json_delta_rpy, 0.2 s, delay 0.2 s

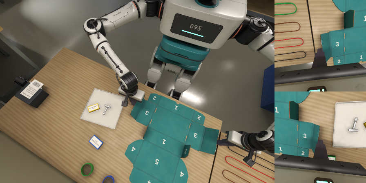R 459 -164 70, 0 9 -100, -6 -99 -9, 0. L 492 357 71, -1 -9 -100, -6 -99 9, 0. Base. Camera 708 -65 809, -40 -13 -91, -37 93 3

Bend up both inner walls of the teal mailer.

{"right": {"position": {"x": -30.3, "y": 7.0, "z": -2.4}, "rotation": {"roll": -0.8, "pitch": 0.1, "yaw": 0.1}}, "left": {"position": {"x": -31.1, "y": -3.6, "z": -2.7}, "rotation": {"roll": 1.5, "pitch": -0.1, "yaw": -0.1}}}
